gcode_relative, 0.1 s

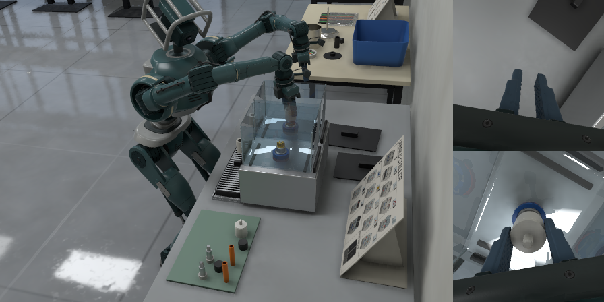R 503 25 250, 11 14 -98, 82 -58 1, 41. L 432 328 243, 13 4 -99, 49 -87 3, 18. Base. Camera 1195 -1468 1158, -46 70 -55, 85 51 -7

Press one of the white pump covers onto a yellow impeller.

T1 G91 G1 X0.0 Y0.1 Z-1.6 A0.0 B0.0 C0.0 S30.9
